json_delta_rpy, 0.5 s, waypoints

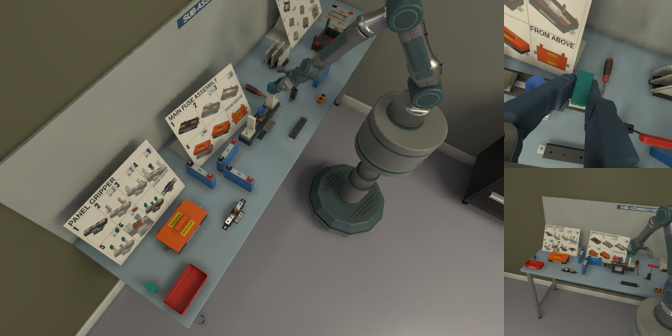R 536 367 215, 60 17 -78, 28 -96 0, 19. Base. Camera -131 1174 1334, 32 -35 -88, -66 -75 6

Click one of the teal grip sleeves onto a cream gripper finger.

{"arm": {"position": {"x": 0.0, "y": -1.5, "z": -10.2}, "rotation": {"roll": -0.1, "pitch": 0.1, "yaw": -0.1}, "grip": 0.00}, "base": {"forward": 0.0, "left": -0.1, "turn_left": 0.0}}
